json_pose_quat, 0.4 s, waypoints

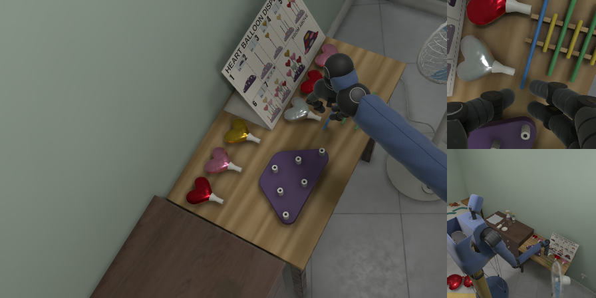R 777 -486 117, 11 -3 -99, -96 -25 -9, 16, tips 0 -20 175, 15 19 177, -15 19 177. Base. Camera 434 237 1526, 35 -29 -89, -83 -54 -16
{"arm": {"position": [0.777, -0.486, 0.117], "rotation": [0.021, -0.789, 0.611, -0.051], "gripper": 0.016, "thumb": [0.000, -0.020, 0.175], "index": [0.015, 0.019, 0.177], "middle": [-0.015, 0.019, 0.177]}, "base": [0.000, 0.000, 0.000]}

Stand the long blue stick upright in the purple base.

{"arm": {"position": [0.783, -0.524, 0.072], "rotation": [-0.003, -0.731, 0.683, 0.003], "gripper": 0.005, "thumb": [0.000, -0.012, 0.173], "index": [0.015, 0.011, 0.175], "middle": [-0.015, 0.011, 0.175]}}
